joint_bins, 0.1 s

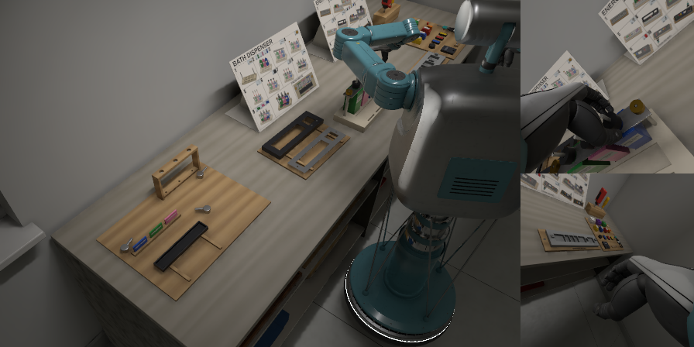R joints 115 59 -104 118 -116 68 -114, 519 -251 224, 0 0 -100, 100 -1 0, 35, tips 15 22 124, 24 72 125, 7 72 125. L joints 95 29 -92 90 56 -107 121, 566 221 165, 1 0 -100, -44 -90 -1, 35, tips 15 -22 125, 24 -71 126, 6 -72 126. Torso joints 292. Base. Camera -1045 505 1139, 69 8 -72, 12 -99 1

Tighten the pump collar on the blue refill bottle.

128 128 128 128 128 128 128 94 128 128 128 128 128 128 128 128 128 128 127 128 128 128 128 128 92 128 128 128 128 128 128 128 128 128 128 128 128 128
